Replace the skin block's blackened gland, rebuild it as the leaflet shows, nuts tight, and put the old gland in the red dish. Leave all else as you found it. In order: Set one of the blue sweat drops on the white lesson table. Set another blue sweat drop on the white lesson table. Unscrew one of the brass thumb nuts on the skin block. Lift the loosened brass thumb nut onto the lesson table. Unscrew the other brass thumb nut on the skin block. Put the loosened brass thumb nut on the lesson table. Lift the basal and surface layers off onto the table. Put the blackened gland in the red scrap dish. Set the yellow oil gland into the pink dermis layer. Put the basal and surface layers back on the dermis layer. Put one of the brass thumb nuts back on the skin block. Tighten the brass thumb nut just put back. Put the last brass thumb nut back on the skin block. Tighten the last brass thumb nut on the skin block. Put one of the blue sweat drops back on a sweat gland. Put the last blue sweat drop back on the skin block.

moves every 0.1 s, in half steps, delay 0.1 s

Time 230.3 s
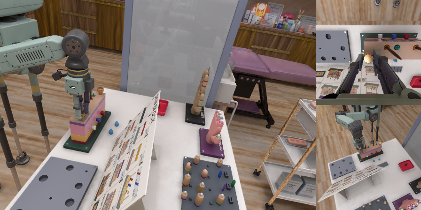C533 R449615403500600500527500596026e364584401

R500500500500604500500
R500500500500610500500
R500500500500610500500
R500500500500610500500e498486507
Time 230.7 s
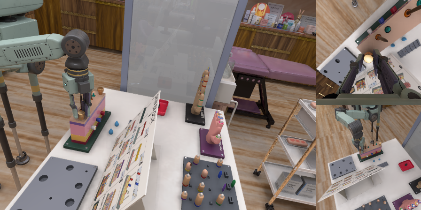C533 R449615403500600500586500551026e362577404

R500500500500610500500
R502500499500612500500e503498500
R502500499500610500500e502502499
R502500499500612500500e502506496
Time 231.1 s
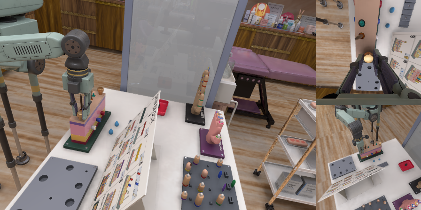C533 R449615403500600500596500471026e362576404

R502500499500610500500e502502499
R502500499500612500500e500494503
R502500499500612500500e498498501
R502500499500612500500e500498500
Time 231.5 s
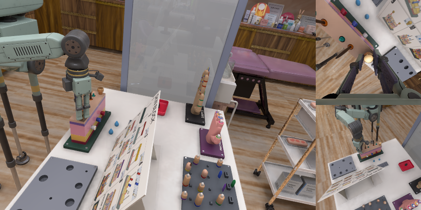C533 R449615403500600500545500411026e362576404

R502500499500612500500e500506497
R502500499498612501500e500502500
R502500499498612501500e502506499
R502500499500610500500
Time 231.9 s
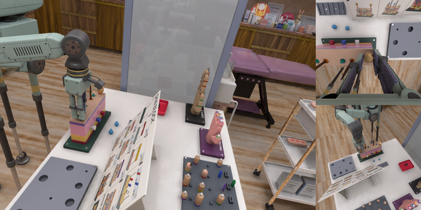C533 R449615403500600500465500406026e362577404

R500500500499612498500e497500500
R500500500497612500500e497498500
R500500500500610500500e503506498
R500500500501610502500e501498502
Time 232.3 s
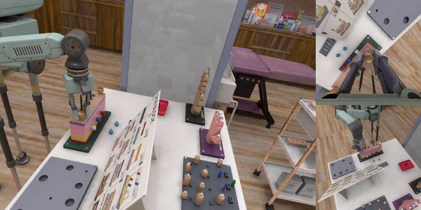C533 R449615403500600500407500462026e362577404

R500500500501606502500e501498502
R500500500500594500500e502502499
R500500500500572500510
R500500500500526500508
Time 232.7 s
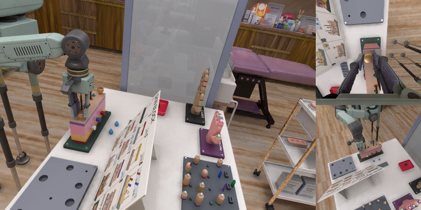C533 R449615403500600500406500533026e362576404

R500500500500478500500
R500500500500428500500
R500500500500396500500
R500500500500382500500
